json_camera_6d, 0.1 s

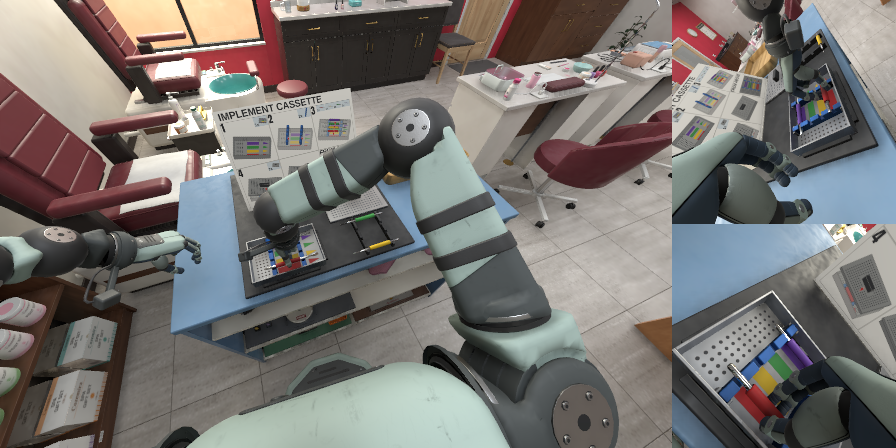R -128 99 600, 11 82 56, -31 -51 81, 8, tips 12 29 105, 20 49 106, 5 50 106, -8 35 50. L -329 89 495, 0 59 81, -64 62 -46, 22, tips 12 -22 105, 20 -57 105, 6 -57 106, -8 -34 55. Base. Camera 595, 0 -59 -81
{"right": {"position": [-0.128, 0.099, 0.600], "rotation": [-0.945, 0.261, -0.196, -0.307, -0.507, 0.805], "gripper": 0.008, "thumb": [0.012, 0.029, 0.105], "index": [0.020, 0.049, 0.106], "middle": [0.005, 0.050, 0.106], "ring": [-0.008, 0.035, 0.050]}, "left": {"position": [-0.329, 0.089, 0.495], "rotation": [0.772, 0.514, -0.373, -0.635, 0.622, -0.458], "gripper": 0.022, "thumb": [0.012, -0.022, 0.105], "index": [0.020, -0.057, 0.105], "middle": [0.006, -0.057, 0.106], "ring": [-0.008, -0.034, 0.055]}, "base": [0.000, 0.000, 0.000]}

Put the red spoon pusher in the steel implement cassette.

{"right": {"position": [-0.129, 0.102, 0.605], "rotation": [-0.947, 0.253, -0.200, -0.306, -0.509, 0.804], "gripper": 0.000, "thumb": [0.013, 0.036, 0.103], "index": [0.019, 0.046, 0.104], "middle": [0.005, 0.048, 0.104], "ring": [-0.008, 0.035, 0.050]}, "left": {"position": [-0.329, 0.089, 0.495], "rotation": [0.772, 0.514, -0.373, -0.635, 0.621, -0.459], "gripper": 0.023, "thumb": [0.012, -0.022, 0.105], "index": [0.020, -0.057, 0.105], "middle": [0.006, -0.057, 0.106], "ring": [-0.008, -0.034, 0.054]}, "base": [0.000, 0.000, 0.000]}
